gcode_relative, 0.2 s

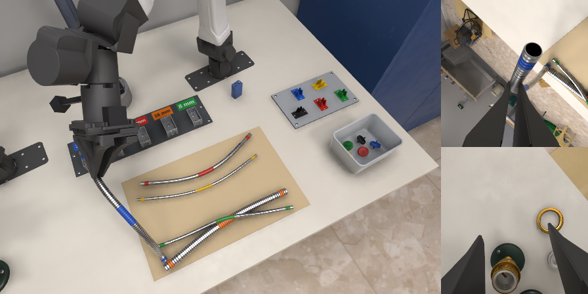R 356 -332 127, 29 27 -92, 80 -59 8, 75. L 291 -89 169, 65 -38 -66, -5 84 -54, 10. Camera 600 -25 637, -44 26 -86, 53 85 -1

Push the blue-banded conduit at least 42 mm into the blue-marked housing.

T2 G91 G1 X-25.7 Y-25.0 Z-38.8 A-1.5 B1.0 C0.1 S0.3
